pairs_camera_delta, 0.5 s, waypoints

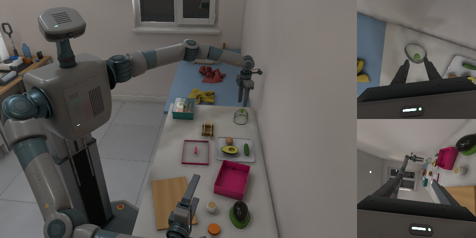R 62 255 982, 34 -53 78, 2 83 56, 110. L 394 -101 1679, 1 84 55, 31 52 -80, 50. Base. Camera 989, -2 -83 -56

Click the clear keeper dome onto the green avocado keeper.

R: position x=+0 y=+0 z=+0 rotation rx=+0.1 ry=+0.0 rz=-0.1 | L: position x=+5 y=+46 z=+28 rotation rx=+0.4 ry=+0.1 rz=+0.0 | base forward=+0 left=+0 turn_left=+0.0
